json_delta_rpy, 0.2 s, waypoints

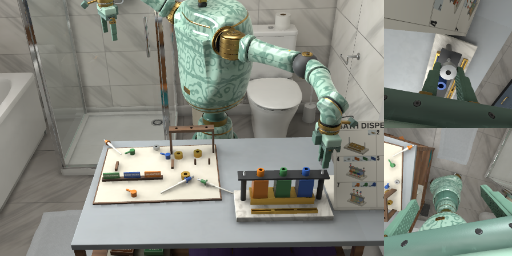R 443 -118 419, -1 0 -100, 0 -100 0, 110. L 53 792 179, 0 -1 -100, 40 91 0, 26. Base. Camera 945 1614 1032, -38 -76 -53, -88 47 -3

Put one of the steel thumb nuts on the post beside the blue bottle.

{"right": {"position": {"x": 0.3, "y": -0.3, "z": -0.2}}, "left": {"position": {"x": -1.1, "y": 0.4, "z": -10.3}, "rotation": {"roll": 0.2, "pitch": 0.0, "yaw": 0.0}, "grip": 0.19}, "base": {"forward": 0.2, "left": -0.1, "turn_left": 0.0}}
